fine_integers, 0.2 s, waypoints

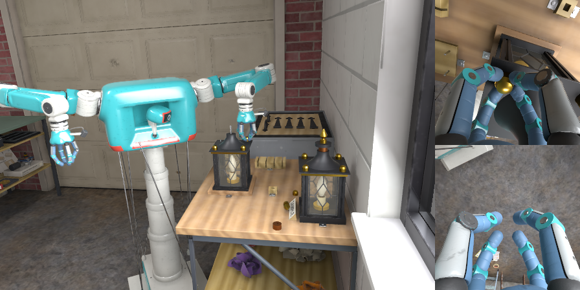R 318 -377 225, 0 0 -100, 40 -92 0, 22, tips 0 -18 123, 18 0 124, 0 18 124, -17 0 123. L 342 366 208, 0 0 -100, 86 50 0, 15, tips 0 12 121, 16 0 122, 0 -17 122, -12 0 121. Base. Camera 1685 -244 645, -90 32 -30, 35 94 -6
31781,-37709,22545,-30735,-6350,-11,2243,0,-1781,12316,1829,0,12355,0,1802,12364,-1740,0,12312,34188,36617,20762,-15658,-27229,-81,1487,0,1161,12086,1628,0,12240,0,-1666,12228,-1192,0,12128,0,0,0

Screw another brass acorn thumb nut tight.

31670,-37686,22551,-30739,-6351,-22,2236,0,-1838,12259,1834,0,12263,0,1856,12272,-1784,0,12321,33950,36814,20865,-26029,-17493,-36,115,0,-1084,10406,-2157,0,9150,0,2127,9040,2064,0,9304,107,1,-3
